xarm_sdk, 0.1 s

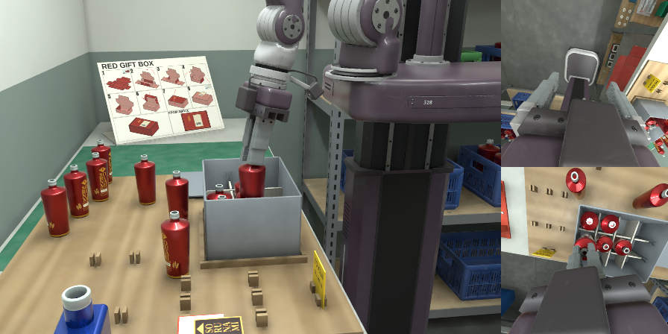R 138 -401 1027, 9 -22 -97, -94 -35 0, 15. L 350 13 1072, 0 0 -100, 0 -100 0, 94. Base. Camera 912 -492 1277, -94 11 -33, 11 99 0
right.set_servo_cartesian([138.3, -401.5, 1027.1, -179.9, -13.8, -69.5])
right.set_gripper_position(132)
left.set_servo_cartesian([350.2, 13.2, 1072.0, -180.0, -0.1, 0.0])
left.set_gripper_position(850)
base.move(0.0, 0.0, 0.0)

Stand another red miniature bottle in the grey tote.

right.set_servo_cartesian([138.8, -401.4, 984.5, -179.8, -14.0, -69.6])
right.set_gripper_position(0)
left.set_servo_cartesian([350.5, 12.4, 1071.7, -179.9, -0.1, 0.0])
